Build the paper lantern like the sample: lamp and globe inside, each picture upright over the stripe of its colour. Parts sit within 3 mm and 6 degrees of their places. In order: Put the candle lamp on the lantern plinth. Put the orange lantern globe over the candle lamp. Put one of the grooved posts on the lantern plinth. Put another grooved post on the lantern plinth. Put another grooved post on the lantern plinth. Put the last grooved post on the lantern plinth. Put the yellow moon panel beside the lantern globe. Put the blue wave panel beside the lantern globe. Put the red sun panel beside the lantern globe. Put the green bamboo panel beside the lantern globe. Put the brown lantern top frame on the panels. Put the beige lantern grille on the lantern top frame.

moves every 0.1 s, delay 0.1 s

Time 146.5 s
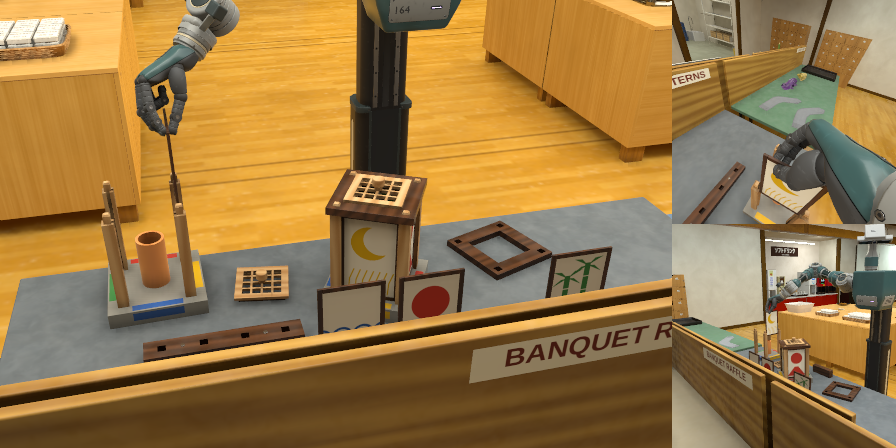C531 R433614522511589456408492462000t515538625i523554625m507552625r490543556l478542551e417546624

R500533501
R501535501
R501535501499500501500
R500534501
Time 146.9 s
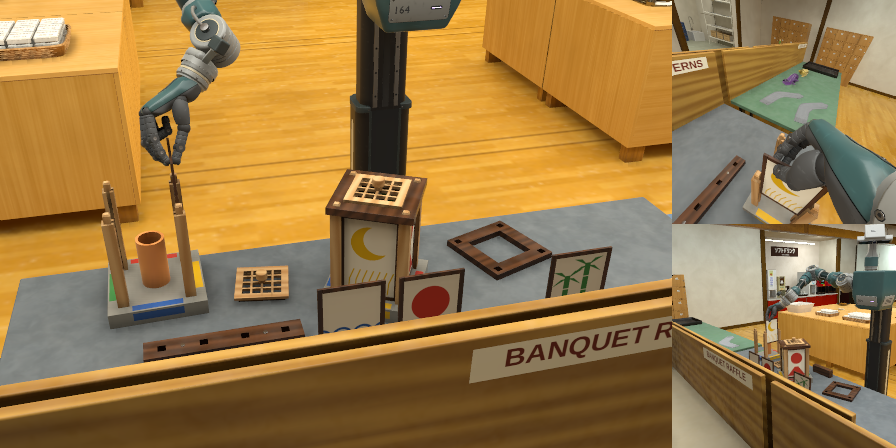C531 R432629522511588455408492462000t516538625i523554625m507552625r490543556l478542551e417551620

R500534501
R500530501
R501526502
R501519502t498510497
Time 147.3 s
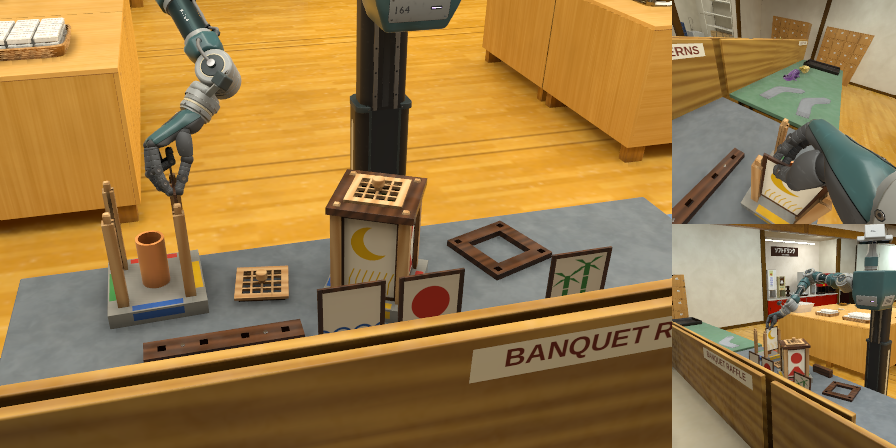C531 R432643522510588454408492463000t516538625i524555625m507552625r490543556l478542551e416557614

R501514501
R501509501
R500507501
hold
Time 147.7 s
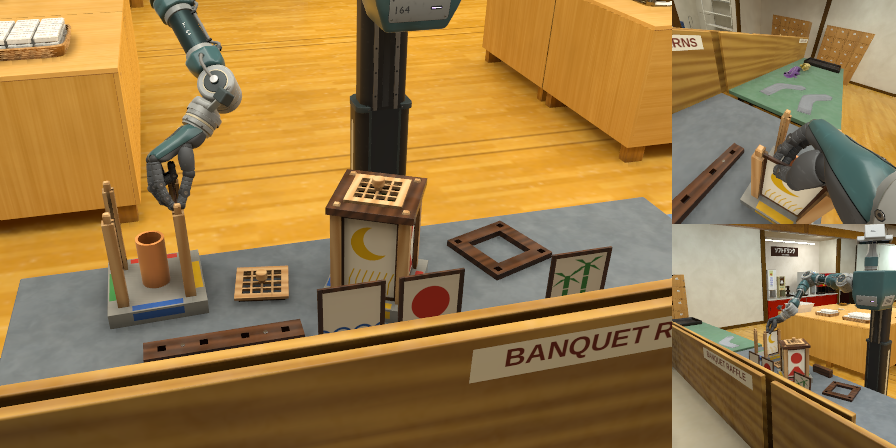C531 R432649522510588454408492463000t515538625i523555625m507552625r490543556l478542551e417561611

R501501501
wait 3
Rt499505498i500498499m499497498
Rt500499500i500499500m500499500
Ri500501500m500501500
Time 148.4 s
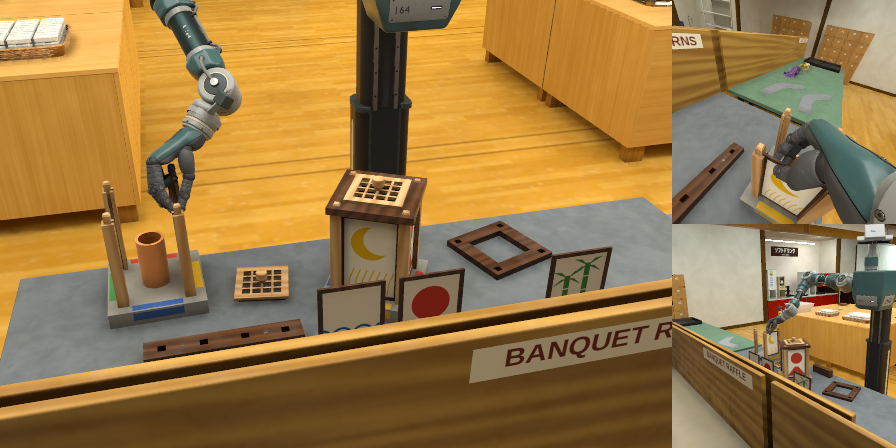C531 R432650522510588454408492463001t515538625i524555625m506552625r490543556l478542551e417562611

Rt500499500i500502500m500502500
Rt500498500i500503500m500503500
Rt500497500i500503500m500503500
Rt500493500i500508500m500510500r500498504l501498502
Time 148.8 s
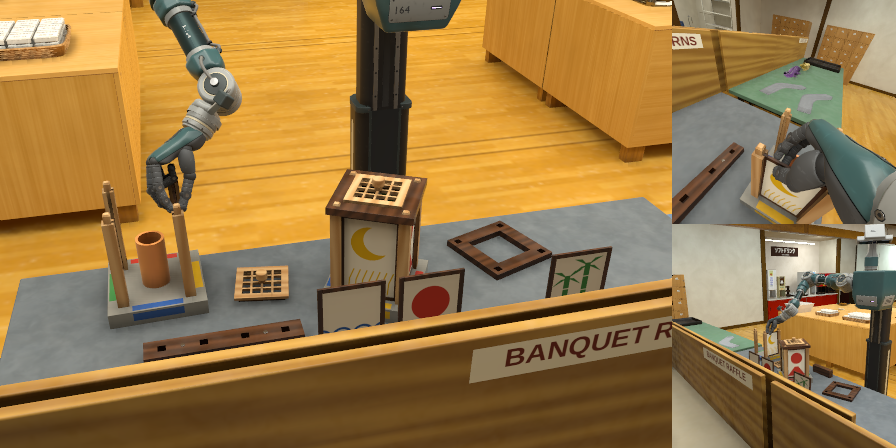C531 R432650522510588454408492463005t515535625i524557625m506554625r490543556l478542551e417562611

Rt500493500i500508500m500510500r500499503l500499503
Rr500498507l501498506
Rm500504500r500500504l500499504
Rr500500504
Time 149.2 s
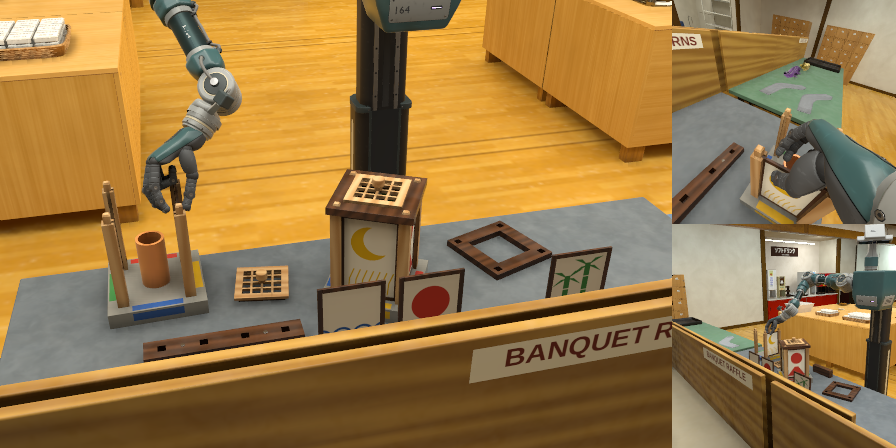C531 R432649522510588454408492463021t515528625i524565625m506564625r490541561l479540555e417562611

Rr500500502l500500502
R501498502r500500502
Rl500500502
Rt500501500r500500502
Rr500499501
